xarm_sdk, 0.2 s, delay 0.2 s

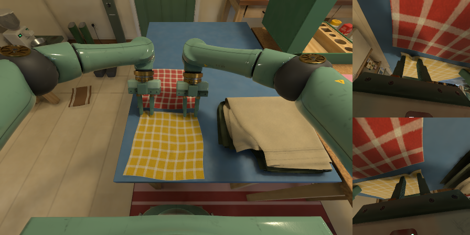R 494 -55 797, -56 2 -83, -4 -100 0, 30. L 505 116 797, -56 2 -83, -4 -100 0, 30. Base. Head 0 57. Camera 193 0 1236, 54 0 -84, 0 -100 0
right.set_servo_cartesian([494.4, -54.9, 796.9, -179.9, 34.3, -2.1])
right.set_gripper_position(234)
left.set_servo_cartesian([504.7, 115.6, 796.9, -180.0, 34.3, -2.4])
left.set_gripper_position(234)
base.move(0.0, 0.0, 0.0)
head.move(-0.1, 57.2)

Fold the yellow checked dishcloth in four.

right.set_servo_cartesian([493.9, -52.1, 794.7, -179.9, 34.4, -2.0])
right.set_gripper_position(200)
left.set_servo_cartesian([504.4, 112.3, 794.3, -179.7, 34.4, -2.3])
left.set_gripper_position(200)
